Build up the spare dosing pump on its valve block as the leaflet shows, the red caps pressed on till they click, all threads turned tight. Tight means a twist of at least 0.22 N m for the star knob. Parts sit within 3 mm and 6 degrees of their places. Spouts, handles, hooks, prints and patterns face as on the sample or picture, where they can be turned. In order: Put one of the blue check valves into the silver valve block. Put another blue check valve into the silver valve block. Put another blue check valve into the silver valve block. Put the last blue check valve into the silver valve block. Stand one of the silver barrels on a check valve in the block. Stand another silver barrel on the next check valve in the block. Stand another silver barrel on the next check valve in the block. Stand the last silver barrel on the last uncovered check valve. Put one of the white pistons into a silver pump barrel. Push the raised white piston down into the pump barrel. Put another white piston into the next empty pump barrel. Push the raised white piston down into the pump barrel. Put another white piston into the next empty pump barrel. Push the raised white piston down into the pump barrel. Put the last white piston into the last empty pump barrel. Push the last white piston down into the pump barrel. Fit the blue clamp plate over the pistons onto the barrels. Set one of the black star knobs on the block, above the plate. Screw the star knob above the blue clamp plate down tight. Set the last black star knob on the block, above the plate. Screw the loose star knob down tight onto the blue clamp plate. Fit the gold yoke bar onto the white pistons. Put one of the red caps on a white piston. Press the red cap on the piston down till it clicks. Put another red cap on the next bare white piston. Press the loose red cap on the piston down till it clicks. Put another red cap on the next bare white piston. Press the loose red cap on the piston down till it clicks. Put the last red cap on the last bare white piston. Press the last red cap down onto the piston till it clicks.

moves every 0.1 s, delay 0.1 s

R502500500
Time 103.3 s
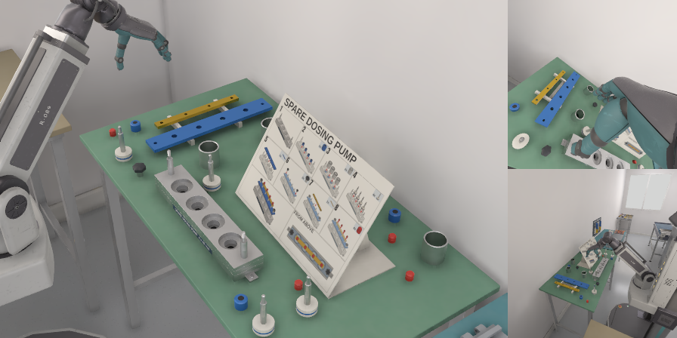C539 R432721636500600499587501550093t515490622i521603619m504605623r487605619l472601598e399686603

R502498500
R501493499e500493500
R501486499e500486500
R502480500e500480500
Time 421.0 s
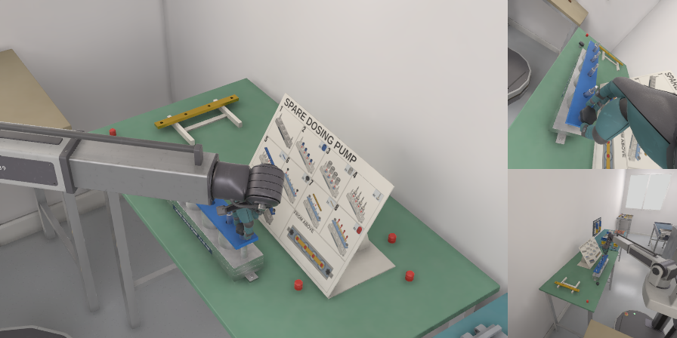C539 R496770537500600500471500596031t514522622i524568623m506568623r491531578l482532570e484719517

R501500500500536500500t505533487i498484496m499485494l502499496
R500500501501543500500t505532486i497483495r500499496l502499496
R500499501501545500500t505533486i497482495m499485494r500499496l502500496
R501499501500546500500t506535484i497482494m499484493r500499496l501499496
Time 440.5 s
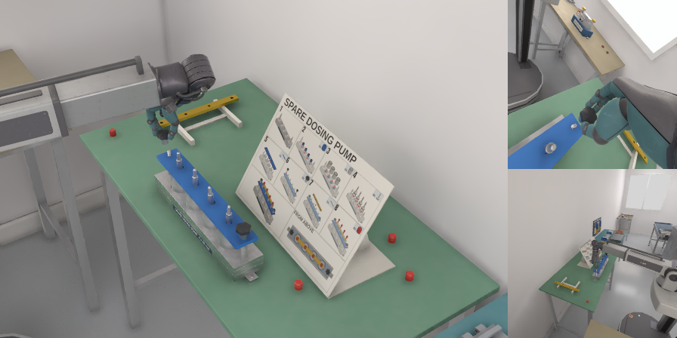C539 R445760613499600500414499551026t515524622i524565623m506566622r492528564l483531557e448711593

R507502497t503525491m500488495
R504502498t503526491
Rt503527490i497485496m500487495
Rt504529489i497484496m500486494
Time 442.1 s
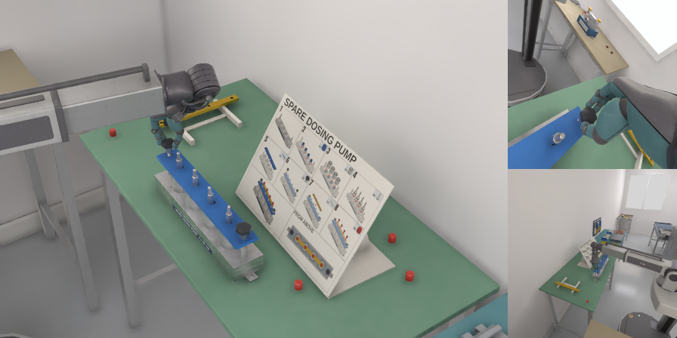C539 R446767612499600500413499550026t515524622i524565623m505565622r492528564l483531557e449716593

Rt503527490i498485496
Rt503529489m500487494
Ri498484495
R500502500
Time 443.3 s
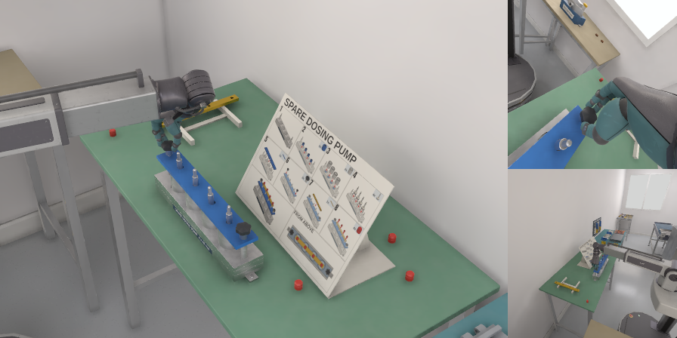C539 R446768612500600499428500569026t515524622i523565623m505565622r492528564l483531557e446718589

R503502501501549500500t503527490i498485496m500487495
R503502501501553500500m500488495
R503502500500553499500
R503502500500553499500t502527491
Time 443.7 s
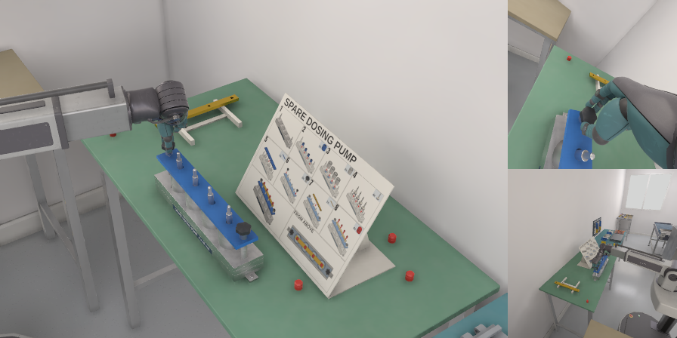C539 R446768612499600499501501600026t515524622i524565623m506565622r492528564l483531557e427718577

R503502500501553499500
R503502499501553499500
R503502498500553500500t503526491i498486496m500489496
R502502498500553500500
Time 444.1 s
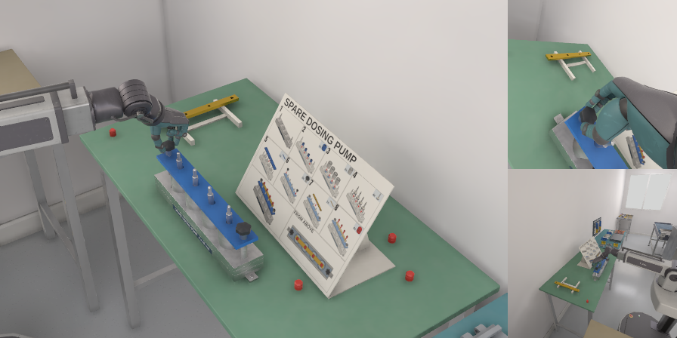C539 R447769612499600500571501570026t515524622i524565623m506565622r492528564l483531557e408718580

R502502498500553499500t503527490i497486496m500488495
R501502498500553499500t503528490i497485496
R501502499499553500500t503529489m499487495
R501502498499553500500
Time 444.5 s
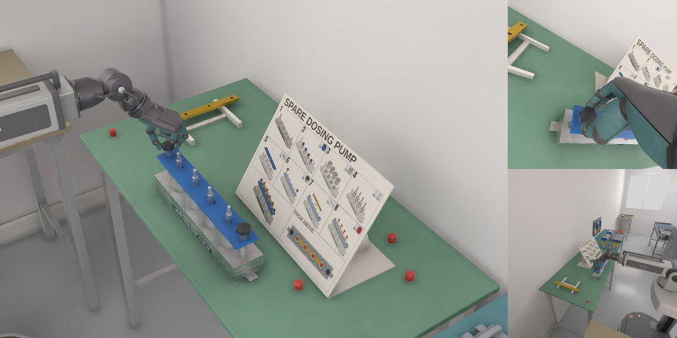C539 R447769611499600501600501499026t514524622i524565623m506565622r492528564l483531557e399718594

R501502498499553500500
R501502498499553500500
R501502498499553500500
R500502499500553501500t503528490
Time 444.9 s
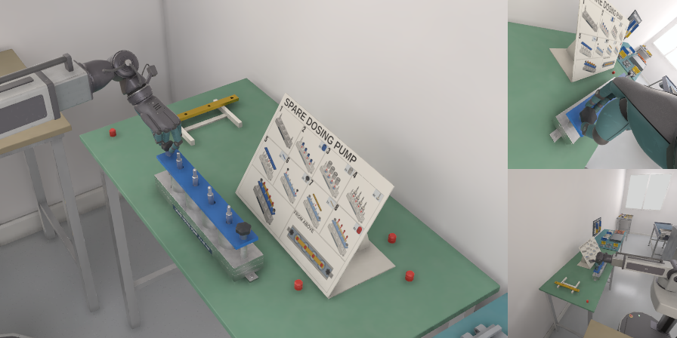C539 R447768611501600501570500429026t514524622i524565623m506565622r492528564l483531557e405718612

R500502499500552501500
R500502499499548501500t504527491m500488496
R500501500499540501500
R500501500500524501500t504525491i497487496m500489495
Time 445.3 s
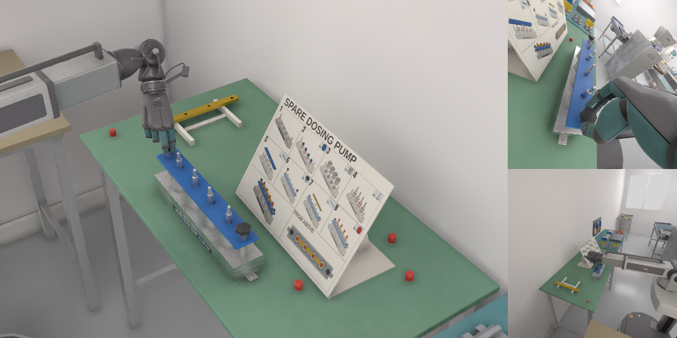C539 R446768611501600500509500400026t514524622i524565623m506565623r492528564l483531557e420718623

R501502499500509501500t504524492m500489496
Rm500490496
R501501500t504526491m500489496
Rt503522493i498489497m500491496r500500499
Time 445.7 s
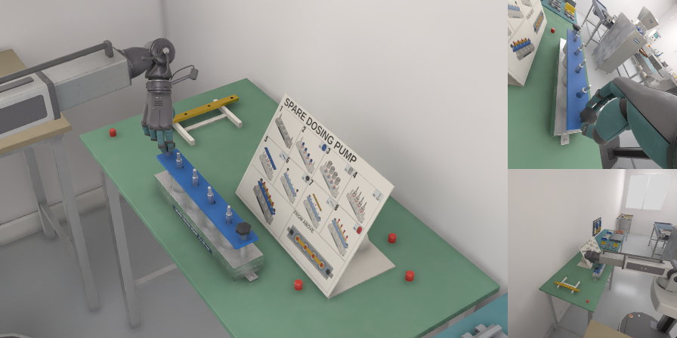C539 R446768611501600500501500400027t514524622i524565623m506565622r492528564l483531557e422718624

Rt501507498i499496499m500497499
R501501501500499500500t500499500i500499500m499500500r499500500l499500500
Ri500501500m500501500r499500500l499500500
R501500501500498500500t500499500r500500499l501500500
R501501501500497500500t500499500m501501500r501500500l501500500
R501501500500493500500t500497500i500502500m500502500
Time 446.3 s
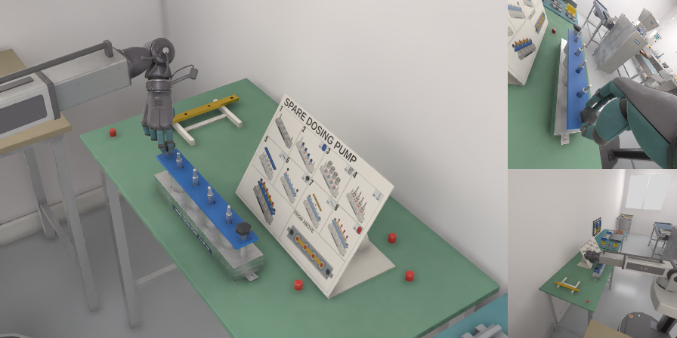C539 R446768611501600500503500400031t514522622i524568623m506568623r492528564l482531556e421718624

R501500500500483500500t500495500i500507500m500508500r500500503l500500502
R501500500500471500500t501497500i499509500m500509500r500499505l500500508
R501500500500459500500i500506500m500506500r499502508l500499508
R501500499500451500500t501501500r499501506l500501509
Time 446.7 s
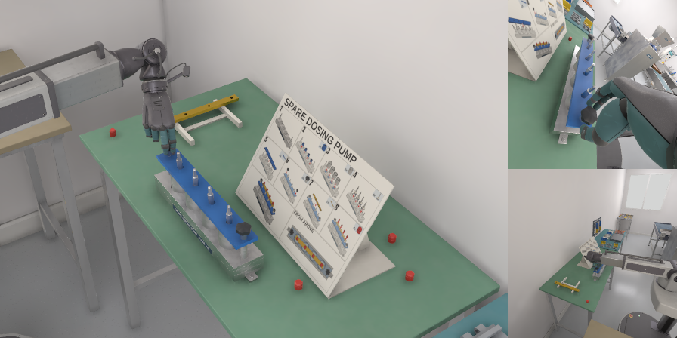C539 R447769611500600500527500404041t514518622i524574623m506574623r492528567l482531559e416718622

R501500499500447500500t500501500r500501504l500501504
R501500499500447499500m500499500r500501503l500501503
R501500500501447499500r500501503l500501502
R501500500501447499500l500501502
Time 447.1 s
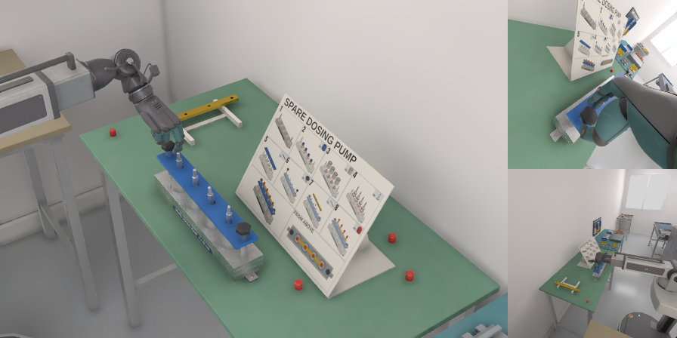C539 R447769611499600500586500449042t515519622i524576623m506576623r492529574l482531566e401718607

R501500499501447499500r500501502l500501502
R501500499501447499500r500501502l500501503
R501500499501447500500
R501500500501447500500
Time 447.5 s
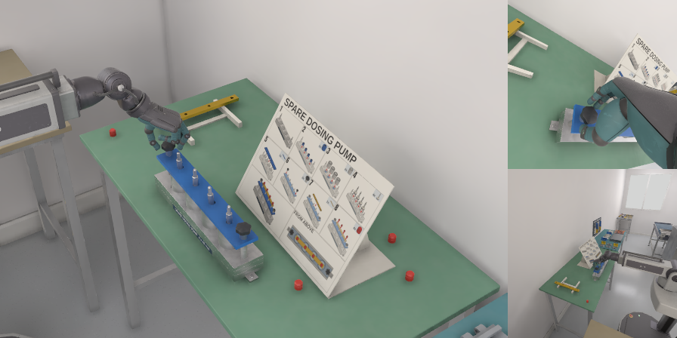C539 R446769611499600499594501535042t515519622i524576623m506576623r492531578l482532569e402718585

R502499500501447500500
R502499500501447500500
R502499500501447500500
R501500500501447501500
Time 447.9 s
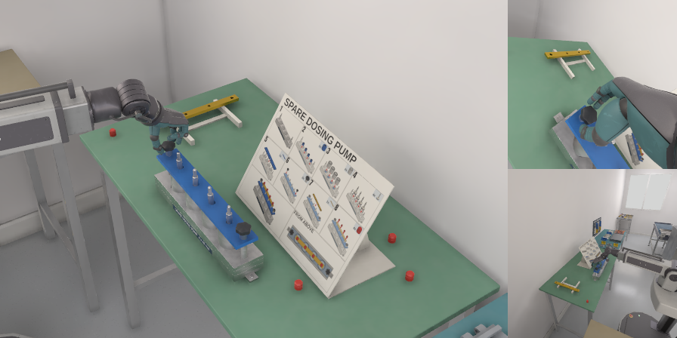C539 R447769612500600499550501587042t515519622i524576623m506576623r492531578l482532570e413718578

R501500500501446501500
R501500500500446501500
R501499500500447501500
R501499500500448502500
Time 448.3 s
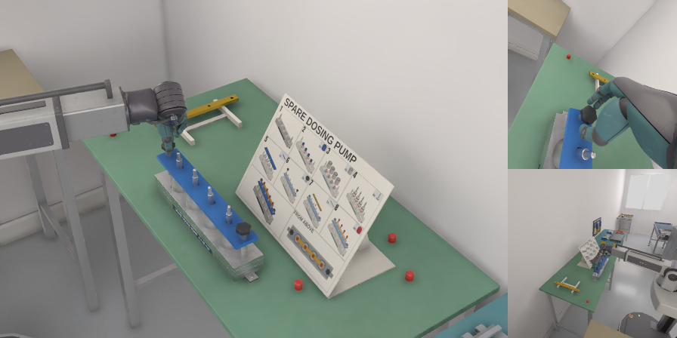C539 R446769612501600500463501593042t515519622i524576623m506576623r492531578l482532570e438718581

R500500500499452502500
R500500500499460501500
R501499500500476501500
hold
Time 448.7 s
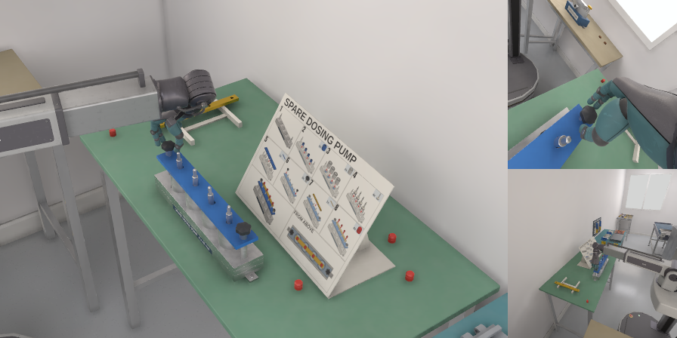C539 R446769612501600500415501552042t515519622i524576623m506576623r492531578l482532570e449718592

hold
hold
Rt500503500i500496500m500497500
R500500499499501500500t500507500i500493500m500493500
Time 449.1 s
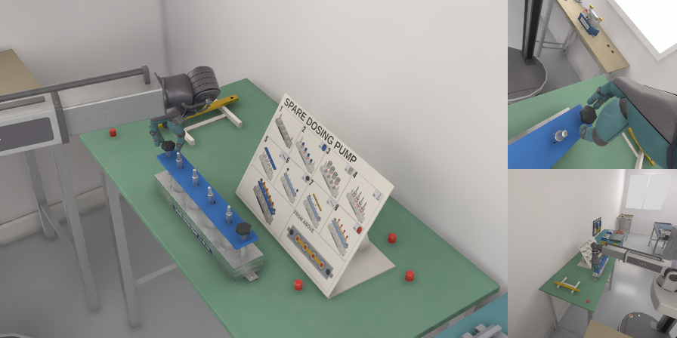C539 R446769612500600500413500550040t515520622i524575623m506575623r492531578l482532570e449718593

R500500499499503500500t500510500i500494500m500490500
R501500500500507500500t500504500i500494500m500495500
R501500500501517500500t500499500
R501501500500529500500t501513496i499493498m500494497r500500498l501500499
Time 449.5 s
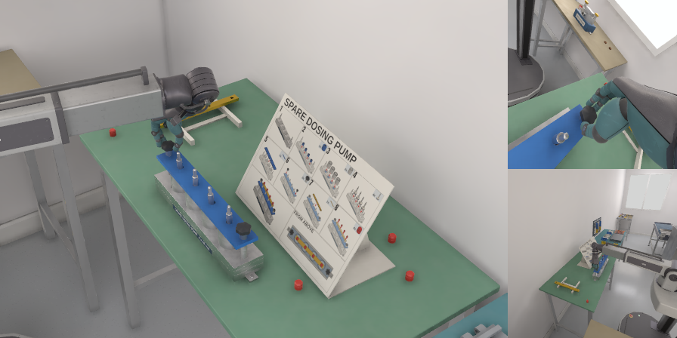C539 R446769612500600500421500561030t515524622i525569623m506569623r492531578l482532570e447718590

R501501500500541500500t503526490i498487497m500487495r500499496l501499496
R501500500501549500500t503526490l502499496
R501500500501553500500t503527490i498487497r500499496l502499496
R501500500501553500500t504529488i497485496m499486494r500499496l501499496
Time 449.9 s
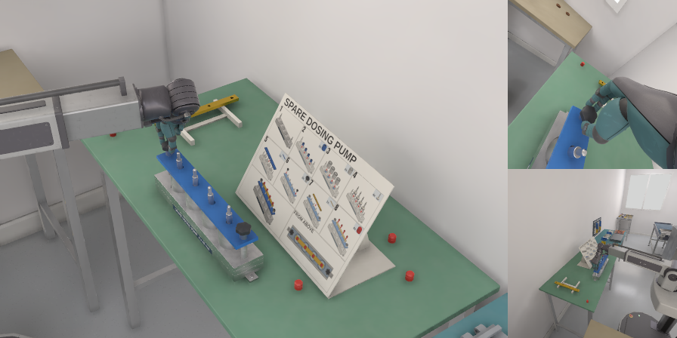C539 R447769612499600499478500597026t515526621i525568623m506567622r492530575l483531566e433718578

R501500500500553500500t505533485i497483495m499485493r500499496l501499496
R501500500500554499500t505534485i497482495m499484493r500499496l501499496
R501500500500553499500r500499496l501500496
R501500500500552499500r500499496
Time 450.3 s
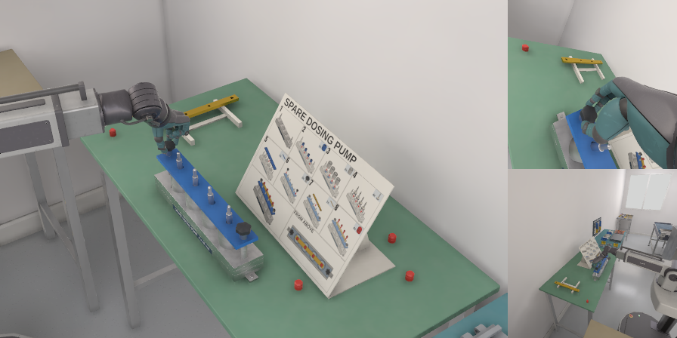C539 R447769611499600500554501584026t515527621i525568623m505566622r492529570l484530561e412718577

R501500501500553499500r500499496l500500498
R501500501500553499500r500499496l500500498
R501500500500553499500
R501500500499553500500
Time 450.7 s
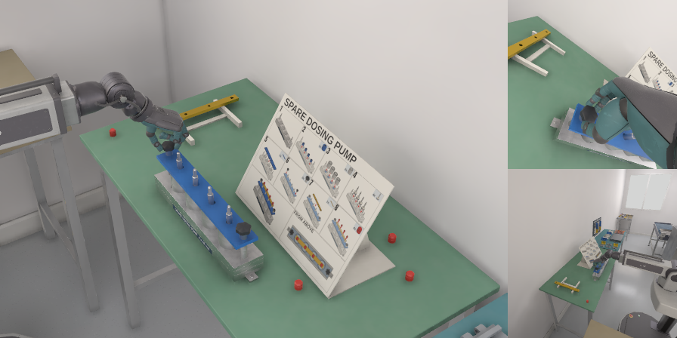C539 R446769611499600501595501530026t515527621i524568623m505566622r492528567l484530558e401718585

R502500500499553500500r500500497
R502500500499553500500
R502500500498554500500
R502500500498554501500
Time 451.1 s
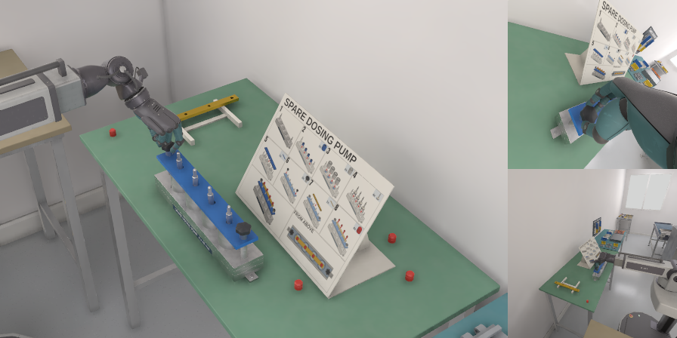C539 R446769611500600502588501453026t515526621i524568623m505566622r492528565l484531557e399718603

R502500500499553501500
R502500499499552501500
R501500499499548501500
R501500499499541502500
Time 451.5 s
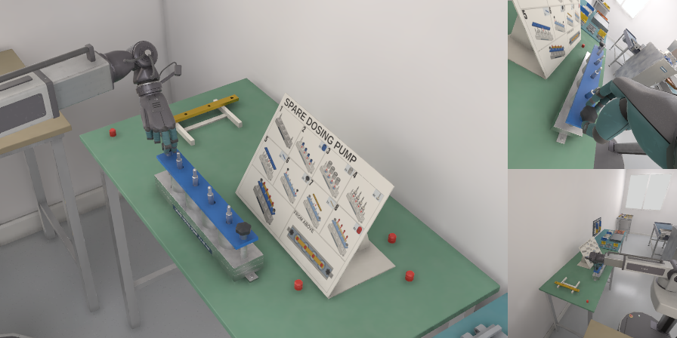C539 R446769611502600501521501402026t514526621i524567623m505566622r492528565l484531557e416718622

R502499499499524502500
hold
R501500499499502501500
hold
